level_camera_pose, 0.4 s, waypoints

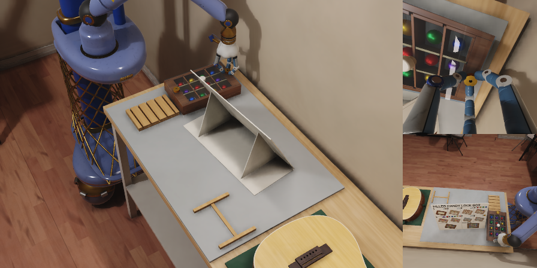R 105 1358 1616, 0 100 0, 96 0 27, 19, tips 0 -16 146, 15 9 146, -16 9 147. Base. Camera 1441, 0 73 68, 100 0 0
R526839654500600500596500527019t500500500i500500500m500500500 B500500500

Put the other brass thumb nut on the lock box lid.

R526840655500600500588500452005t500512494i485493492m516490491
